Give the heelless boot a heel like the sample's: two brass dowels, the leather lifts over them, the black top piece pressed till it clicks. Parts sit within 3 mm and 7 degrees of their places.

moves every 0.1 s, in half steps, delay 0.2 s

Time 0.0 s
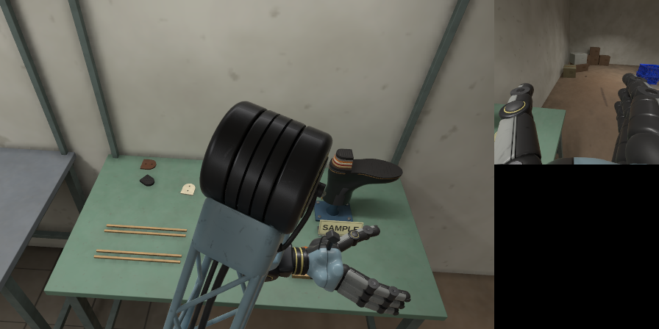C544 R582685362600507501501500400152t500408676i530590678m500590678r470590678e507572322

hold
B500500502
B500500508
B500500516
B500500525
B500500533
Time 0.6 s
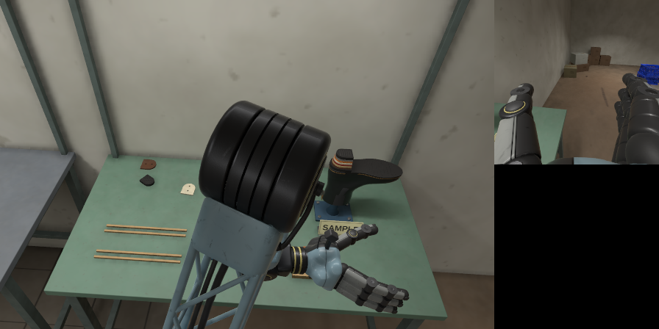C544 R580685365600507503503500400152t500408676i530590678m500590678r470590678e505572323

R498500502 B500500541
B500500547
B500500554
B500500560
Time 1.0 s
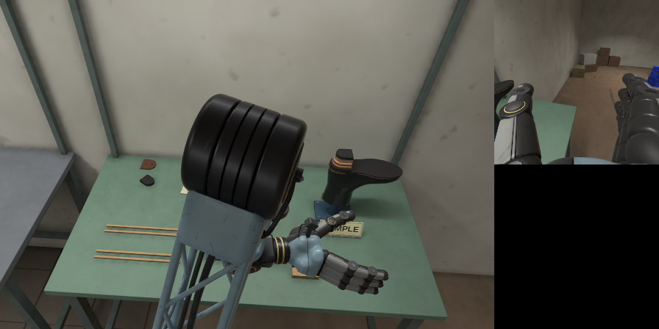C544 R567685378599507514514500401152t500408676i530590678m500590678r470590678e499572328

R498500500 B500500565
B500500569
B500500573
B500500576
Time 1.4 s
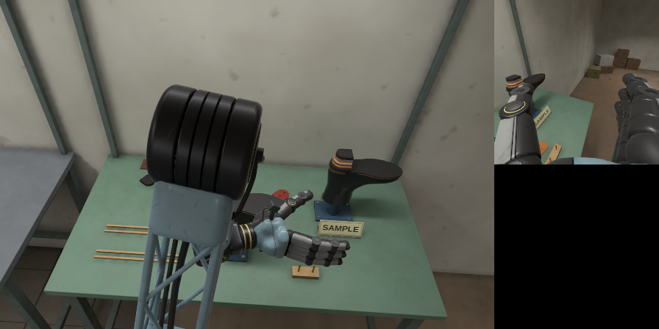C544 R548685393595507530530500405152t500408676i530590678m500590678r470590678e490572332

B500500579
B500500580
B500500580
B500500580
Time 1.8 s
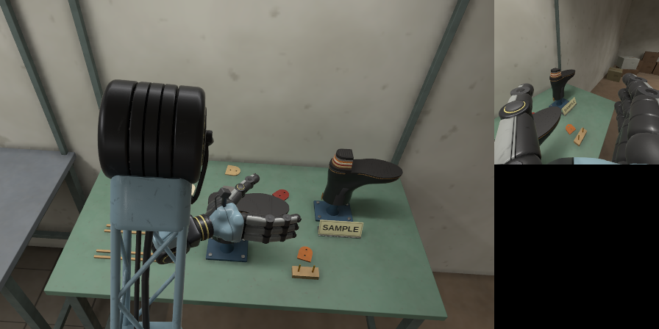C544 R517685408586507551551500414152t500408676i530590678m500590678r470590678e475572336

B500500579
B500500576
B500500573
B500500570
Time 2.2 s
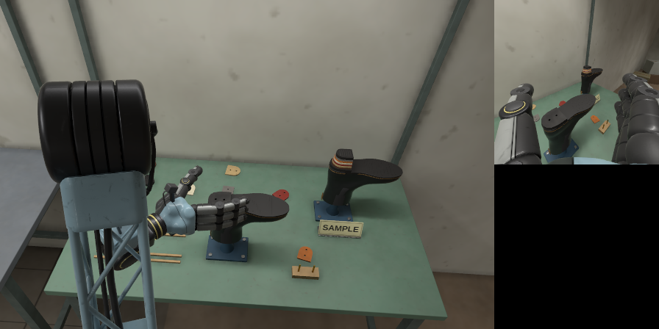C544 R483685416572507569569500428152t500408676i530590678m500590678r470590678e458572336

B500500565
B500500559
B500500553
B500500547
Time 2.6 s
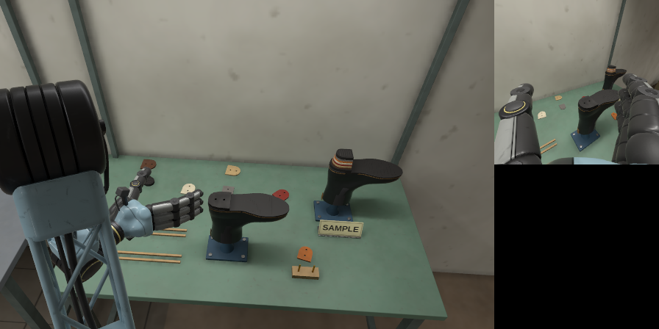C544 R452685417556507582582500443152t500408676i530590678m500590678r470590678e444572333

R502498500 B500500540
B500500532
B500500524
R502502502 B500500516
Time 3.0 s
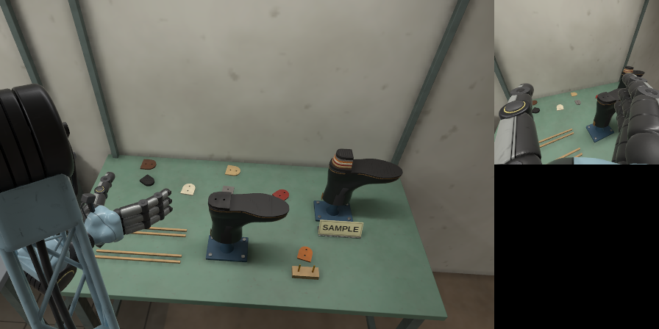C544 R432685414545507589589500455152t500408676i530590678m500590678r470590678e435572329

B500500508
R502500502 B505500502
B518500500
B533500500
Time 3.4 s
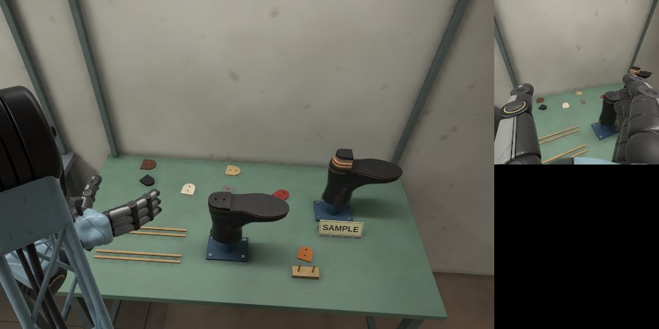C544 R427685413541507591591500459152t500408676i530590678m500590678r470590678e431572328

B546500500
B554500500
B557500500
B555500501
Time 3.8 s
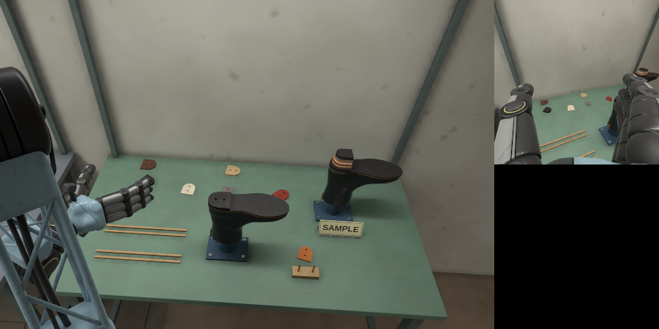C544 R417685428541507591591500459152t500408676i530590678m500590678r470590678e421572343

B548500501
B537500500
B521500500
hold
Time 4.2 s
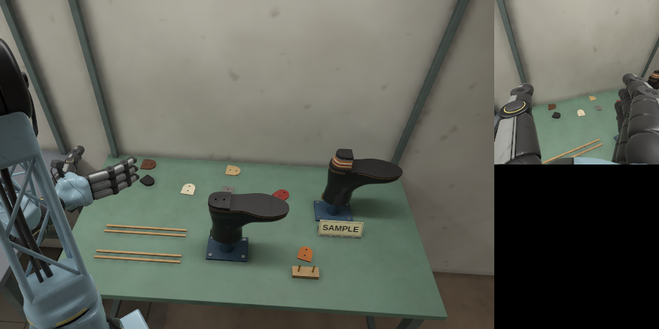C544 R405685443541507591591500459152t500408676i530590678m500590678r470590678e411572356

hold
hold
hold
hold
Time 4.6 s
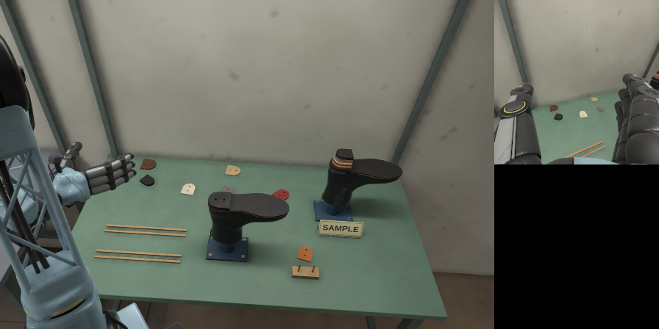C544 R404685446541507591591500459152t500408676i530590678m500590678r470590678e408572361

hold
hold
hold
R500498500
R500490500e500490500
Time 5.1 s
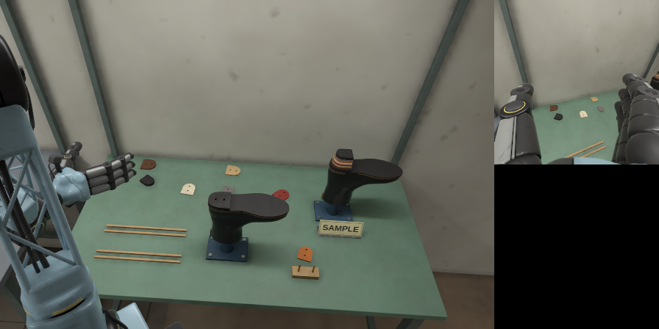C544 R404685446541507591591500459152t500408676i530590678m500590678r470590678e408572361

R500480500e500480500
R500468500e498468502
R500460500e500460500
R500450500e503452493
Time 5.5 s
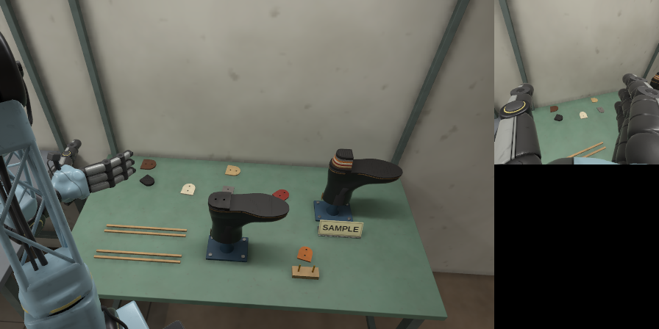C544 R404682446541507591591500459152t500408676i530590678m500590678r470590678e409569360

R502446500e506450488
R502450500e503454493
R500458500e500458500
R498460500e500460500
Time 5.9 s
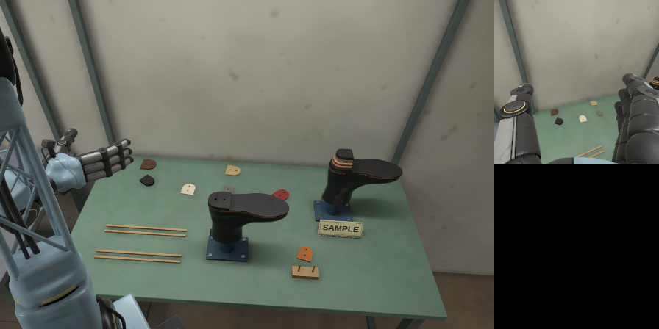C544 R404671446541507591591500459152t500408676i530590678m500590678r470590678e409560359

R500460500e500460502
R502458500e500458500
R500460500e498460502
R500458500e500460500
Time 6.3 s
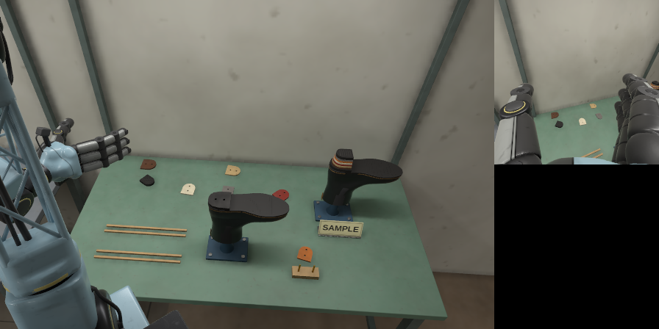C544 R404662446541507591591500459152t500408676i530590678m500590678r470590678e409551359

R500460500e498460502
R500460500e498458502
R500460500e498458502
R500456500e500458500
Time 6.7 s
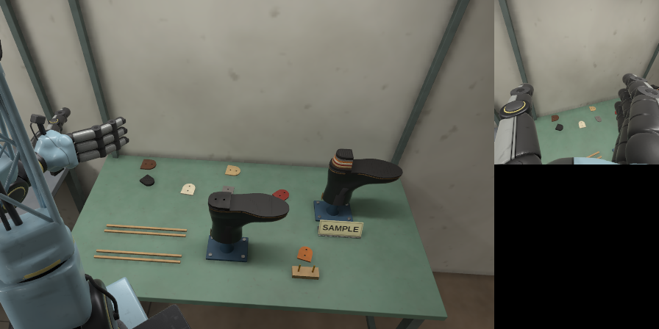C544 R404652446541507591591500459152t500408676i530590678m500590678r470590678e409540359

R500456500e500456498
R500458500e500458500
R500460500e500460502
R500460500e500460502
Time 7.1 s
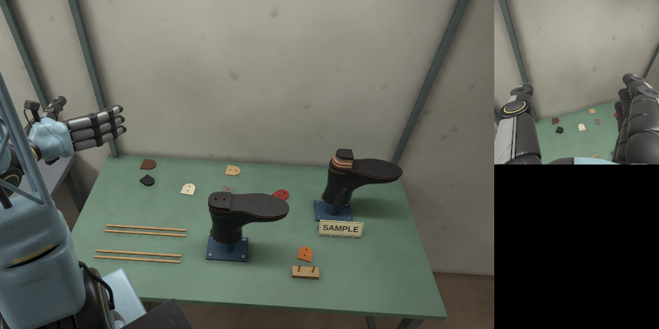C544 R404644446541507591591500459152t500408676i530590678m500590678r470590678e409533359

R500462500e497462505
R500470500e493466514
R500482500e493478514
hold
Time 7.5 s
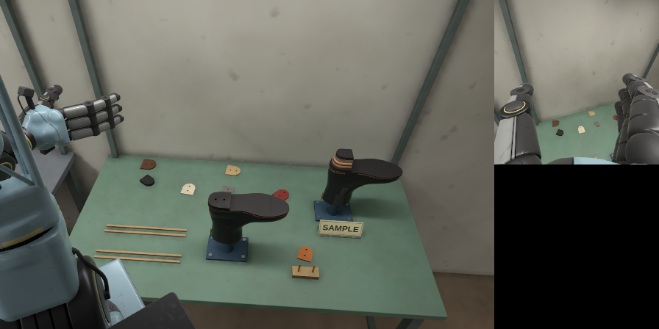C544 R404636446541507591591500459152t500408676i530590678m500590678r470590678e409524359

hold
hold
hold
hold
